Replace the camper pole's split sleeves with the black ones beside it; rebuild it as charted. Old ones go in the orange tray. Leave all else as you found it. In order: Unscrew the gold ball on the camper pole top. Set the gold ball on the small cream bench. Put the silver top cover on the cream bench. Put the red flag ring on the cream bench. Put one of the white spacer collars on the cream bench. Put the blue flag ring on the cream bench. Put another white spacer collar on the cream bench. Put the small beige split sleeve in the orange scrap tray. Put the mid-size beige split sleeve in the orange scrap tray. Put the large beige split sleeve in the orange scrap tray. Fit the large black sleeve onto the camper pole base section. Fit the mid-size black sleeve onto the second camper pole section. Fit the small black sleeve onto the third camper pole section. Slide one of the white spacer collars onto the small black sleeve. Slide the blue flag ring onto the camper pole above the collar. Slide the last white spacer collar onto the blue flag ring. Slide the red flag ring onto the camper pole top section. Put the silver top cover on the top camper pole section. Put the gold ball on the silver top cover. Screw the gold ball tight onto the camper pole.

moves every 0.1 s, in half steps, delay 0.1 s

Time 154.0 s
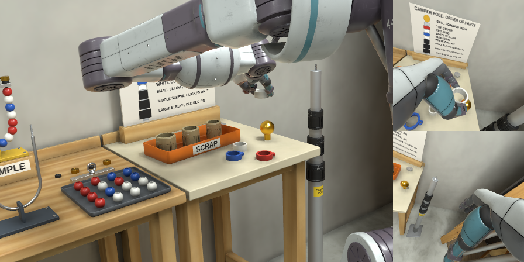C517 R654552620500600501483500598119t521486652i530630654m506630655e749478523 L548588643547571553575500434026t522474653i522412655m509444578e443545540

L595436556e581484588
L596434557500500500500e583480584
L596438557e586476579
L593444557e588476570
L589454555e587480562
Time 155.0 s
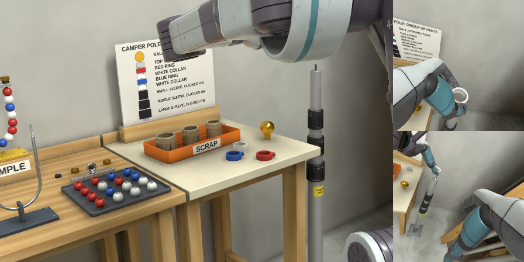C517 R654552620500600501483499598119t521486652i530630654m506630655e749478523 L595566672547571553575500434026t522474653i522412655m509444578e486537577

L501542502e504522495
L497528500
hold
hold
hold
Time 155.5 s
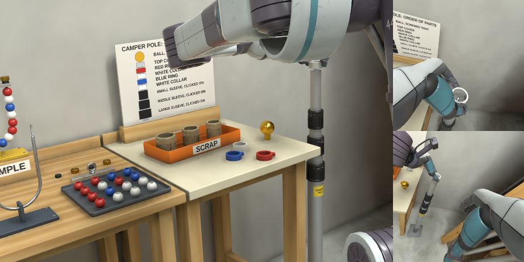C517 R654552620500600501483499598119t521486652i530630654m506630655e749478523 L597574673547571553575500434026t522474653i522412655m509444578e489542577

L500506500
L498508501
L498512501
L500512500
L502514499
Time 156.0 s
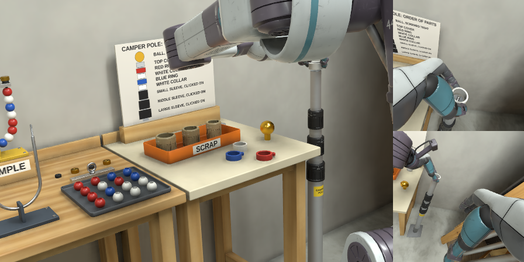C517 R654552620500600501483499598119t521486652i530630654m506630655e749478523 L597576674547571553575500434026t522474653i522412655m509444578e489543577

L500512500
hold
L499502498
hold
hold
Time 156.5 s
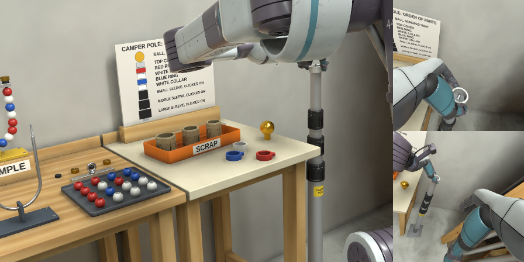C517 R654552620500600501483499598119t521486652i530630654m506630655e749478523 L597578674547571553575500434026t522474653i522412655m509444578e489544576

hold
L500518500
L500540500e502514496
L500560500e503524493
L500566503e504532492
